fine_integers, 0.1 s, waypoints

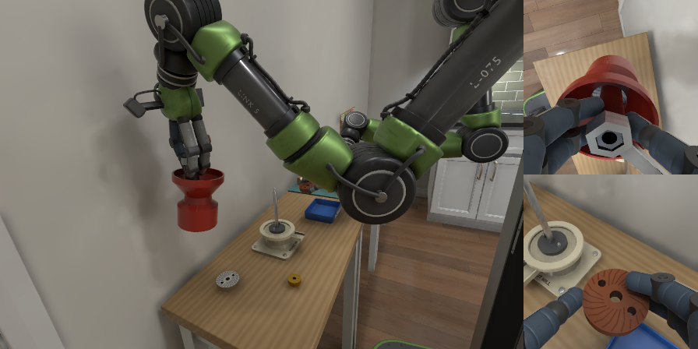R 456 -88 142, 69 28 -66, 46 -88 12, 41, tips 0 -30 145, 12 20 144, -12 36 147. L 596 300 327, 0 0 -100, 87 -49 0, 14, tips 0 17 144, 12 -14 146, -12 -13 146. Camera 314 666 462, 35 -87 -34, -94 -34 -8
45625,-8788,14228,-26834,-7404,-12431,4135,0,-3011,14532,1152,2042,14438,-1152,3625,14707,59554,30007,32669,-27130,-15800,15,1396,0,1733,14424,1152,-1420,14598,-1151,-1327,14609

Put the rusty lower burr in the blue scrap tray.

44174,-11654,11139,-26871,-7420,-12441,2572,0,-1799,14223,1152,1932,14441,-1151,1849,14319,59498,29980,32920,-27211,-15734,-19,0,0,-482,13387,1152,608,13664,-1152,376,13834
